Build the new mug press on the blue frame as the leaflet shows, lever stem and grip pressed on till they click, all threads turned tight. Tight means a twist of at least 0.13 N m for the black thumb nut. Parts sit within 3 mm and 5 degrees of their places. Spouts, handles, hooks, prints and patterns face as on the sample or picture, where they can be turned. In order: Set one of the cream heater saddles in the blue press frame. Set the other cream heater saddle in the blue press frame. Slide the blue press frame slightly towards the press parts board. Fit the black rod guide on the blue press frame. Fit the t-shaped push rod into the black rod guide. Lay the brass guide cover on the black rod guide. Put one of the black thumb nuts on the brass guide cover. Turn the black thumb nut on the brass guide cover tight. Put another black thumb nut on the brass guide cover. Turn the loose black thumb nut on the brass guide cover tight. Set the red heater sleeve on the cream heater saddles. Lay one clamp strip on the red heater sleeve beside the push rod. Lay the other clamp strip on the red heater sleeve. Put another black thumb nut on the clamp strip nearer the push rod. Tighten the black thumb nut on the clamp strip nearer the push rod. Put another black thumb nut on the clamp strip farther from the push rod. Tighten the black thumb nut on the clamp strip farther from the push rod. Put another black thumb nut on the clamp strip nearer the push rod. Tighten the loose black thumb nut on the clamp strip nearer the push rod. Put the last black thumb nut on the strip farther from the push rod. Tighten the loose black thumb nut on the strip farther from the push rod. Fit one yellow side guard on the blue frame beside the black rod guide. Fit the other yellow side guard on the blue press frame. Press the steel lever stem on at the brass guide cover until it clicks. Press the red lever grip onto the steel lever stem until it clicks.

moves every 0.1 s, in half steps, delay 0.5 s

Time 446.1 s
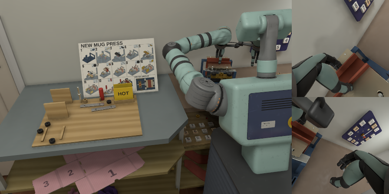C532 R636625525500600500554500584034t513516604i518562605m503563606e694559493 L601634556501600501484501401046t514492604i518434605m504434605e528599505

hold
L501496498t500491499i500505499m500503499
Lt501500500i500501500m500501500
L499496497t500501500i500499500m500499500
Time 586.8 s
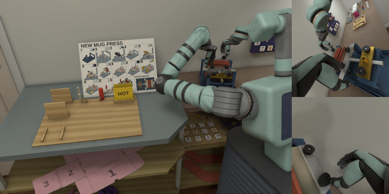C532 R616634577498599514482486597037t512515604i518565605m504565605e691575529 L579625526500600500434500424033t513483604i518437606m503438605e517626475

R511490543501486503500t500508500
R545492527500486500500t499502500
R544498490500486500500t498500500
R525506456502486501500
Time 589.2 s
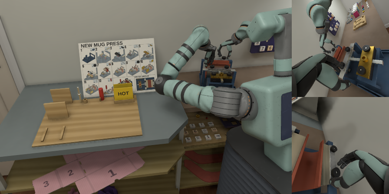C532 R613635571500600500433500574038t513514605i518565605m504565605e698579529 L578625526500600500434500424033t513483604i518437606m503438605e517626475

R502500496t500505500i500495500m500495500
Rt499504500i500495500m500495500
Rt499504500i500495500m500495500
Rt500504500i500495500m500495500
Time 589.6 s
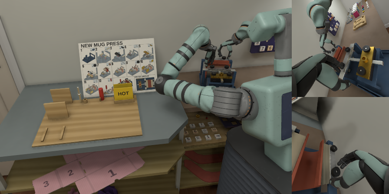C532 R613635570500600500433500574037t513514605i518564605m504564605e699579529 L579625526500600500434500424033t513483604i518437606m503438605e517626475

Rt500505500i499500500m500495500
Rt500505500i500501500m500495500
Rt500501500i500498500m499500500
R501498498500508500500t501509497i500491498m500498498
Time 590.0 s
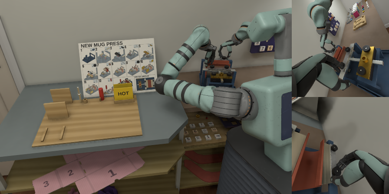C532 R613636570500600500433500574026t513520605i518558605m504558605e699579529 L579625526500600500434500424033t513483604i518437606m503438605e517626475

R499500497500548500500t502518494i499486496m500494497
R500498496498590499500t502521492i499486495m500493497
R497496497500606500500t503517494i499488496m500495498
R496496498503610499500t504519493i499486495m500494497
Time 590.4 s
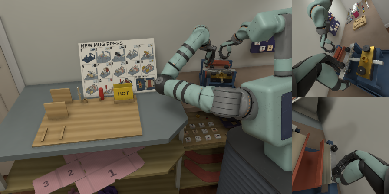C532 R613635570500600500433500574020t513523605i518557606m504553606e699579529 L579625526500600500434500424033t513483604i518437606m503438605e517626475

R499496497501612498500t506521492i499486495m501493497
R499496497501606498500t508523491i499486495m501492497
R499496497501566498500
Rt511523492
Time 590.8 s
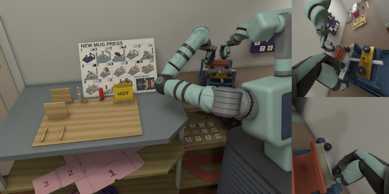C532 R613636570500600499472501596016t511525604i518555605m503553605e693575529 L579625526500600500434500424033t513483604i518437606m503438605e517626475

hold
Rt514522491m500490496
R502496496500510500500
R501496498500550500500t515523491
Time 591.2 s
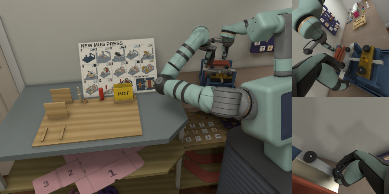C532 R612636570500600500548500588016t506525603i518553605m504554605e672570528 L578625526500600500434500424033t513483604i518437606m503438605e517626475

R501496498500582500500
R499496497500560500500
Rt516524491
hold
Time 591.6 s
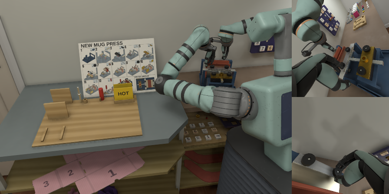C532 R613636570500600500552500586016t506525603i518553605m504554605e670570528 L579625526500600500434500424033t513483604i518437606m503438605e517626475

R501496498500502500500t518523491i498486495
R501496498
Rt513518494i499489496m500492497
Rt505506499i500496499m500497499
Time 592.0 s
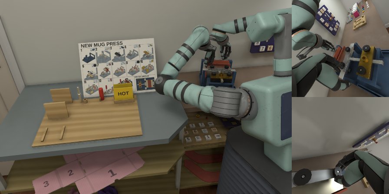C532 R613636571500600500582500558016t506525603i518553605m504554605e660572527 L578625526500600500434500424033t513483604i518437606m503438605e517626475

Rt500499500i500501500m500501500
Rt500499500m500501500
Rt501498500i500502500m500502500
Rt501498500i500503500m500502500
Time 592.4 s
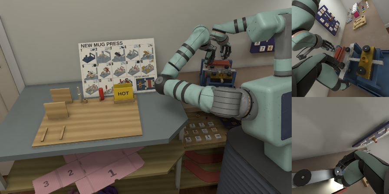C532 R613636570500600500582500558016t506525603i518553605m504554605e659572527 L579625526500600500434500424033t513483604i518437606m503438605e517626475

Rt503493500i500506500m500506500
Rt505492501i499509500m500507500
Rt506494501i499506500m500504500
Rt505498501i499502500
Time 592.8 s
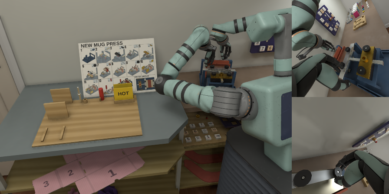C532 R612636571500600499582500557019t504524603i519555605m504556605e659572527 L579625526500600500434500424033t513483604i518437606m503438605e517626475

hold
hold
Rt501500500
Rt501500500
